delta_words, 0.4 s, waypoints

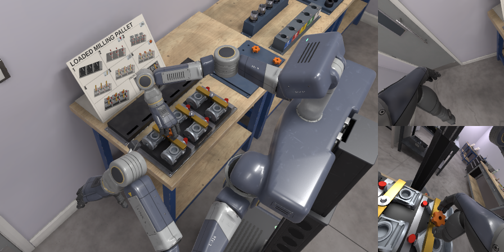R -42 1112 784, 0 100 0, 64 0 -77, 43, tips 15 17 124, 24 76 125, 6 76 125, -10 40 66, -21 39 59. L -211 943 413, 7 99 -13, 97 -10 -24, 96, tips 15 12 123, 21 -106 124, 4 -106 125, -13 -107 122, -28 -104 102. Base. Camera 1215, 3 81 59, 100 -3 0

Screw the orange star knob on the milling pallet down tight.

R left 1 down 1 near 1 tipaway 0 open 1t500499500r500500500l500500500 L left 1 near 1 B500500500
